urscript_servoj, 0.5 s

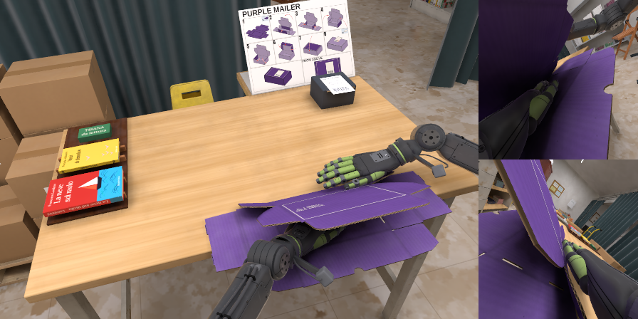R joints 65 23 -58 81 100 -59 -41, 519 42 794, 1 37 -93, 10 92 37, 25, tips 47 108 71, 27 144 96, 4 153 101, -18 145 97, -40 123 85. L joints 37 74 -48 123 92 -31 -12, 417 177 754, 15 -37 -92, -63 68 -38, 30, tips 55 -104 74, 27 -145 93, 5 -153 102, -17 -146 96, -40 -123 85. Torso joints 221. Base. Camera -29 443 1461, 75 -15 -64, -24 -97 -6
servoj([1.1400, 0.3981, -1.0143, 1.4082, 1.7539, -1.0367, -0.7199]) # right
rq_move(188) # right
set_thumb([0.047, 0.108, 0.071]) # right
set_index([0.027, 0.144, 0.096]) # right
set_middle([0.004, 0.153, 0.101]) # right
set_ring([-0.018, 0.145, 0.097]) # right
set_little([-0.040, 0.123, 0.085]) # right
servoj([0.6409, 1.2928, -0.8411, 2.1518, 1.5987, -0.5344, -0.2081]) # left
rq_move(174) # left
set_thumb([0.055, -0.104, 0.074]) # left
set_index([0.027, -0.145, 0.093]) # left
set_middle([0.005, -0.153, 0.102]) # left
set_ring([-0.017, -0.146, 0.096]) # left
set_little([-0.040, -0.123, 0.085]) # left
set_torso([0.221])
set_base([0.000, 0.000, 0.0000])

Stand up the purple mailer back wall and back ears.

servoj([1.2171, 0.2387, -0.9327, 1.0294, 1.8452, -1.1238, -0.9249]) # right
rq_move(165) # right
set_thumb([0.065, 0.099, 0.075]) # right
set_index([0.026, 0.143, 0.097]) # right
set_middle([0.004, 0.153, 0.102]) # right
set_ring([-0.018, 0.144, 0.098]) # right
servoj([0.6593, 1.2692, -0.8556, 2.1301, 1.5949, -0.6069, -0.1806]) # left
rq_move(181) # left
set_index([0.027, -0.144, 0.096]) # left
set_middle([0.004, -0.148, 0.108]) # left
set_ring([-0.018, -0.136, 0.105]) # left
set_little([-0.040, -0.117, 0.091]) # left
set_base([0.000, 0.000, 0.0002])
